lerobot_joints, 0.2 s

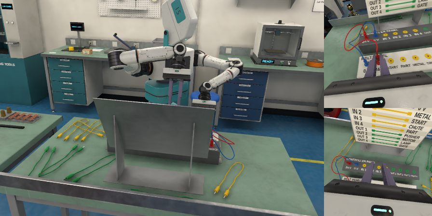R joints 122 51 -100 108 -97 104 100, 495 -323 264, 34 -37 -86, -74 -67 -1, 30. L joints 88 16 -104 104 -145 44 69, 513 -138 88, 53 -59 -61, -74 -68 1, 12. Torso joints 356. Base. Camera 1349 -1070 725, -72 57 -39, 61 79 3
{"right_j1.pos": 121.6, "right_j2.pos": 50.6, "right_j3.pos": -99.7, "right_j4.pos": 108.4, "right_j5.pos": -96.6, "right_j6.pos": 104.2, "right_j7.pos": 99.6, "right_grip.pos": 23, "left_j1.pos": 88.5, "left_j2.pos": 15.6, "left_j3.pos": -104.1, "left_j4.pos": 104.4, "left_j5.pos": -144.7, "left_j6.pos": 43.9, "left_j7.pos": 69.4, "left_grip.pos": 10, "t1.pos": 355.9, "forward.pos": 0.0, "left.pos": 0.0, "turn_left.pos": 0.0}

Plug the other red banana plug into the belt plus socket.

{"right_j1.pos": 121.4, "right_j2.pos": 50.7, "right_j3.pos": -99.8, "right_j4.pos": 108.6, "right_j5.pos": -96.7, "right_j6.pos": 104.1, "right_j7.pos": 99.7, "right_grip.pos": 23, "left_j1.pos": 88.6, "left_j2.pos": 15.5, "left_j3.pos": -104.4, "left_j4.pos": 103.9, "left_j5.pos": -144.7, "left_j6.pos": 43.4, "left_j7.pos": 69.3, "left_grip.pos": 0, "t1.pos": 357.1, "forward.pos": 0.1, "left.pos": 0.0, "turn_left.pos": 0.0}
